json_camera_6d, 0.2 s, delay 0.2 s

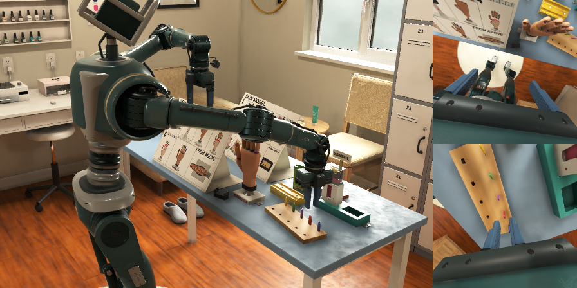R 309 193 1550, -1 94 34, 93 -11 34, 20. L -58 -138 1676, -1 94 34, 59 28 -76, 110. Base. Camera 806, 1 -94 -35
{"right": {"position": [0.309, 0.193, 1.550], "rotation": [-0.363, -0.315, 0.877, 0.932, -0.114, 0.344], "gripper": 0.020}, "left": {"position": [-0.058, -0.138, 1.676], "rotation": [0.811, -0.194, 0.552, 0.585, 0.284, -0.760], "gripper": 0.110}, "base": [0.000, 0.000, 0.000]}

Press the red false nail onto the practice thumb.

{"right": {"position": [0.309, 0.209, 1.557], "rotation": [-0.422, -0.308, 0.852, 0.906, -0.135, 0.400], "gripper": 0.020}, "left": {"position": [-0.058, -0.138, 1.677], "rotation": [0.811, -0.193, 0.552, 0.585, 0.284, -0.760], "gripper": 0.110}, "base": [0.000, 0.000, 0.000]}
